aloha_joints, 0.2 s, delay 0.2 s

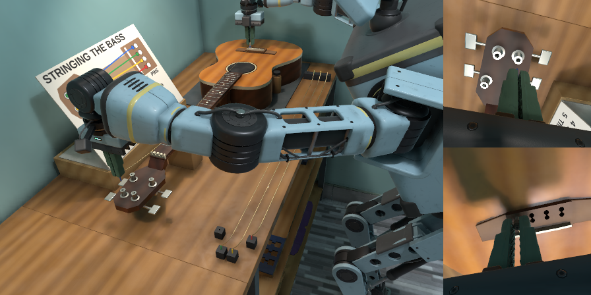R joints 133 40 -105 43 -78 94 92, 646 -461 138, -1 0 -100, -100 0 1, 8. L joints 131 44 -91 49 -88 99 95, 631 464 162, 1 -1 -100, 100 0 1, 2. Torso joints 365. Base. Camera 114 939 676, 37 -72 -59, -91 -40 -8
[2.284, 0.775, -1.595, 0.862, -1.527, 1.732, 1.657, 0.01, 2.325, 0.692, -1.835, 0.746, -1.368, 1.632, 1.603, 0.07, 0.365, 0.000, 0.000, 0.000]

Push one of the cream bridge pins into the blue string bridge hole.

[2.284, 0.769, -1.596, 0.853, -1.528, 1.732, 1.654, 0.00, 2.291, 0.701, -1.835, 0.762, -1.371, 1.597, 1.609, 0.00, 0.365, 0.000, 0.000, 0.000]
